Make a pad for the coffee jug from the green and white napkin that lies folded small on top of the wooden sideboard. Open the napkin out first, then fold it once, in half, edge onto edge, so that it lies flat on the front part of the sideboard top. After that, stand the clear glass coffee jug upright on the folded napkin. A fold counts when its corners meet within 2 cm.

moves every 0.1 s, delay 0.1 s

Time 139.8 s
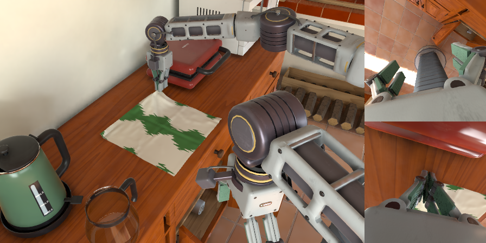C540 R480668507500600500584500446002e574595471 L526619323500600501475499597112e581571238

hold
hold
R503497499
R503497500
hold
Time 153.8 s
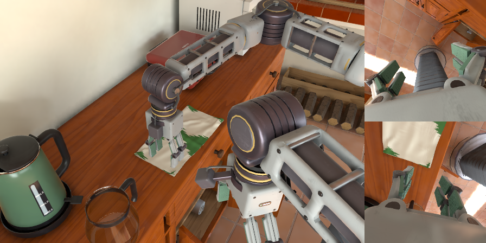C540 R490654400500600500583500445062e567586465 L526619323500600501475499597112e581572238

R514500518
R520501528500500500496
R525501534500500500495
R530502541
R533503546500500500497
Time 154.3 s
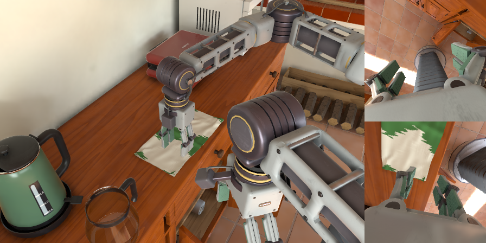C540 R501655415500600500583500445054e582590476 L526619323500600501475499597112e581572238

R534503548
R534503549500500499497
R534503549
R535503549501500499496
R535503549
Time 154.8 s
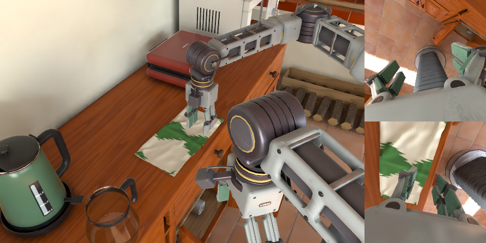C540 R519658441500600500583500445043e610597486 L526619323500600501475499597112e581572238

R535504549500500500497e549512506
R535506549e549512503
R534508548500500500497e545509500
R534512547501500499500e541507498
R531512544e535507496
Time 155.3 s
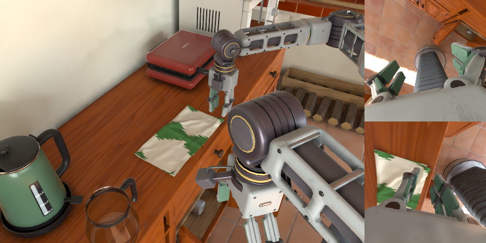C540 R537663467499600499583500445037e637603487 L526619323500600501475499597112e581572238

R526511538e529504496
R522509531501500500497e521502496
R517506523e514501497
R513503516e509502497
R508501508e502500499
